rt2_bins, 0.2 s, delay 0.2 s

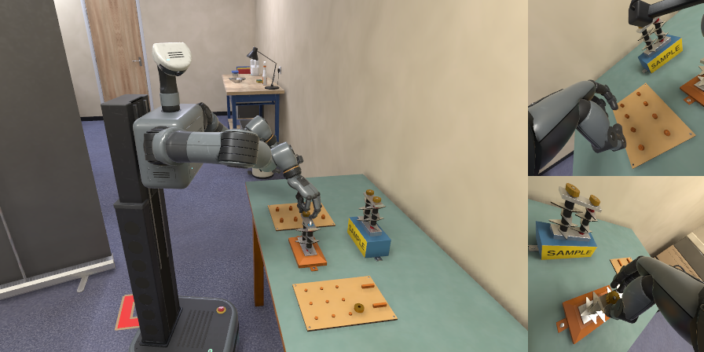R 538 -92 156, 0 -1 -100, 77 -64 1, 33, tips 16 21 124, 26 70 125, 6 70 125, -13 42 59. L 446 137 204, 0 -1 -100, -97 -25 0, 15, tips 17 -25 108, 26 -69 109, 6 -44 75, -13 -40 67. Base. Camera 478 -1142 754, -8 91 -40, 100 9 0

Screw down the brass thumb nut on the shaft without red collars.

0 129 129 128 128 129 212 168 128 128 128 128 128 128 128 128 128 128 127 129 128 128 128 128 128 128 216 128 128 128 128 128 128 128 128 128 128 128 128 128 128 128
